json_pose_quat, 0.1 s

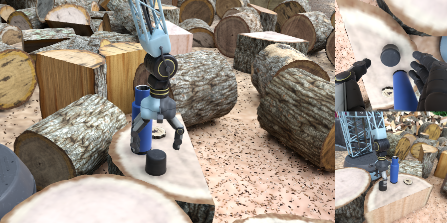R 677 -239 408, 0 0 -100, -89 45 0, 109, tips 0 -67 176, 30 65 178, 0 65 178, -30 65 178. Camera 187 -1150 1026, 45 78 -43, 88 -47 6
{"arm": {"position": [0.677, -0.239, 0.408], "rotation": [0.001, 0.523, -0.852, -0.001], "gripper": 0.109, "thumb": [0.000, -0.067, 0.176], "index": [0.030, 0.065, 0.178], "middle": [0.000, 0.065, 0.178], "ring": [-0.030, 0.065, 0.178]}}

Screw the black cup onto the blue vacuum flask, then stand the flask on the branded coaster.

{"arm": {"position": [0.677, -0.240, 0.377], "rotation": [0.000, 0.523, -0.852, 0.000], "gripper": 0.093, "thumb": [0.000, -0.061, 0.176], "index": [0.030, 0.054, 0.178], "middle": [0.000, 0.054, 0.178], "ring": [-0.030, 0.054, 0.178]}}
